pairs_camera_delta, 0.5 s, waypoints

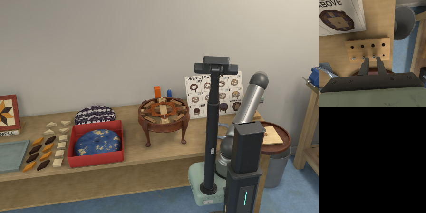R 649 32 2070, 4 85 53, 99 -11 9, 21. Base. Camera 1224, -5 -84 -53

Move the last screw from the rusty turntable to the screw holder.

position x=-97 y=-28 z=-60
